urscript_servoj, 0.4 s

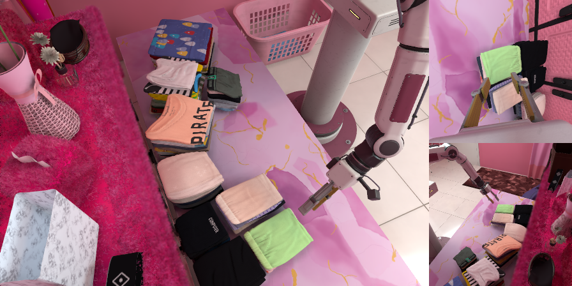R joints -60 84 69 90 -29 42, 481 536 162, 61 11 -78, 77 14 62, 57. Camera 831 729 1019, -17 -50 -85, -93 37 -4
servoj([-1.0488, 1.4640, 1.2007, 1.5786, -0.4978, 0.7364])
rq_move(154)

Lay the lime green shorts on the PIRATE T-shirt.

servoj([-1.0732, 1.5661, 1.0918, 1.5296, -0.5615, 0.8102])
